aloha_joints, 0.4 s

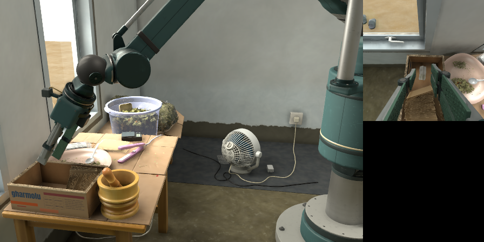R joints -78 61 133 -19 64 -141, 352 1108 163, 38 37 -85, 69 -72 -1, 47. Torso joints 17. Camera -703 1375 642, 76 -54 -35, -58 -81 0
[-1.365, 1.063, 2.321, -0.334, 1.118, -2.462, 0.29, 0.017]

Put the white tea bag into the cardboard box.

[-1.390, 0.999, 2.355, -0.427, 1.050, -2.401, 0.30, 0.016]
